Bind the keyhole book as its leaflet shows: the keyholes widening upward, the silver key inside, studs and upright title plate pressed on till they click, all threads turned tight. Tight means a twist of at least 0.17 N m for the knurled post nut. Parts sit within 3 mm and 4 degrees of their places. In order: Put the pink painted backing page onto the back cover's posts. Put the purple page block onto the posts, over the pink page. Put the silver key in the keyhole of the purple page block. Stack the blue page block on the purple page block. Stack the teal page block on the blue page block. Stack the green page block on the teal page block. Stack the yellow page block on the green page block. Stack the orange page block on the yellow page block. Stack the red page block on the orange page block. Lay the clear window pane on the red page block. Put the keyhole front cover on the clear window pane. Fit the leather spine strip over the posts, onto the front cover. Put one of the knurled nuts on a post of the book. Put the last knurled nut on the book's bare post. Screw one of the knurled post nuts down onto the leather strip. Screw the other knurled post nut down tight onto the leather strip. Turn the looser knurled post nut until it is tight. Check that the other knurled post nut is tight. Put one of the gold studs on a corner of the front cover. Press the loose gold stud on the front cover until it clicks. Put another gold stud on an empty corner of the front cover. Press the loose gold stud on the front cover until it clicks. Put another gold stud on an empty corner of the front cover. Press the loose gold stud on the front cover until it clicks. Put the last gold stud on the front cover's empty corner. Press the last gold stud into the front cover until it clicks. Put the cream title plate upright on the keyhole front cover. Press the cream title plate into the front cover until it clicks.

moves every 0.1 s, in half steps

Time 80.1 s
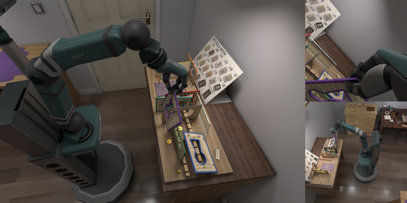C550 R518599342502599485599500511001t515538625i524553626m506555626e407581349

Rt501508497i499496498m500497498
R500500498504506501500t501507498
R502500499508512500500i499497499m500497499
R505500497515520499500
R505498495518526500500t501507498
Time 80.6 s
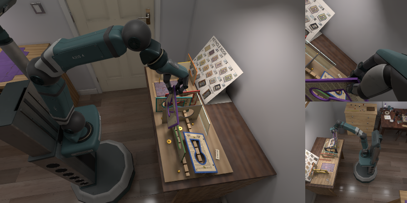C550 R518599342501600493600499500001t516538625i524553626m507555626e408581349

R505498495521528499500
R505500495521530497500t501506498
R503500495521530497500
R503500495521530497500
R503500495520530494500t500506498m500498499
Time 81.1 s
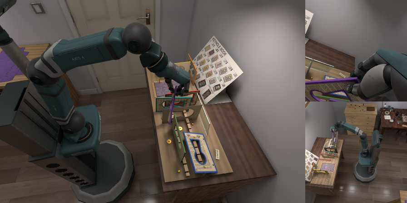C550 R520599342504599512596500472002t516537625i524553626m507554626e408581349

R503500495520530492500
R503498497521530491500
R503500497521528491500
R503500497519528488500
R501502496520528486500
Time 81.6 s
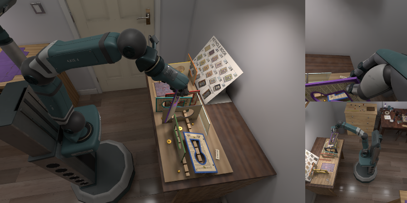C550 R521599341518594529585500448002t515537625i524553626m507554626e403581349

R499502496520526484500
R501500496520526484500
R501500496521524482500
R500502498520522484500
R499502498515516487500
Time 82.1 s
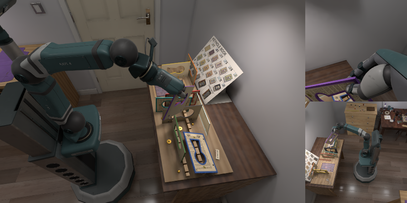C550 R522599341538584539572500430002t515537625i524553626m507554626e395580350

R500502498511512490500
hold
R500500500502502499500
hold
hold
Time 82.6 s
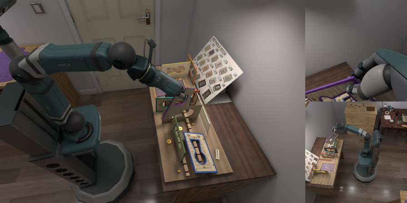C550 R522599341543581541569500427002t515537625i524553626m507554626e393580351

Rt502508498m499497499
Rt502514495i498493497m499494497
Rt503520492i497490495m499491495
Rt503521492i497489496m499490495
hold
